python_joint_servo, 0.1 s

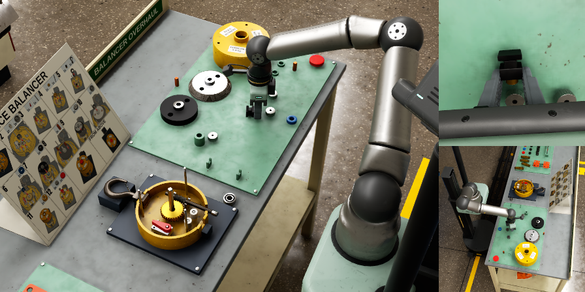R joints -95 -54 -105 109 -58 67 -10, 441 -271 948, 0 0 -100, 37 -93 0, 26. Torso joints 526. Camera -28 951 2236, 29 -60 -74, -91 -42 -1
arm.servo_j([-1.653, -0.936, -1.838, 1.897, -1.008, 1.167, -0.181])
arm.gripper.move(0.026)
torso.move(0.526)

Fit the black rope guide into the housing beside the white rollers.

arm.servo_j([-1.653, -0.933, -1.835, 1.900, -1.005, 1.168, -0.178])
arm.gripper.move(0.000)
